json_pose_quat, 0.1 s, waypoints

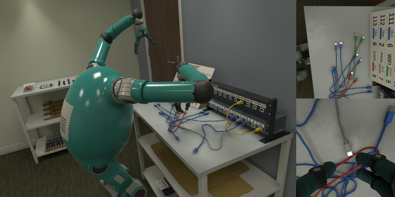R 376 -249 929, -3 3 -100, -100 2 3, 26, tips 0 -22 145, 12 21 147, -12 21 146. L 457 206 1234, 17 5 -98, 95 -27 15, 126, tips 0 75 145, 12 -74 147, -12 -74 147. Base. Camera -347 -1053 1413, 49 80 -35, 82 -56 -11
{"right": {"position": [0.376, -0.249, 0.929], "rotation": [0.000, -0.701, 0.712, 0.022], "gripper": 0.026, "thumb": [0.000, -0.022, 0.145], "index": [0.012, 0.021, 0.147], "middle": [-0.012, 0.021, 0.146]}, "left": {"position": [0.457, 0.206, 1.234], "rotation": [0.032, 0.794, 0.601, 0.086], "gripper": 0.126, "thumb": [0.000, 0.075, 0.145], "index": [0.012, -0.074, 0.147], "middle": [-0.012, -0.074, 0.147]}, "base": [0.000, 0.000, 0.000]}

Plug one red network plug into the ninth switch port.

{"right": {"position": [0.364, -0.234, 0.871], "rotation": [-0.004, -0.794, 0.607, 0.017], "index": [0.012, 0.021, 0.146]}, "left": {"position": [0.456, 0.206, 1.234], "rotation": [0.033, 0.798, 0.596, 0.085]}}
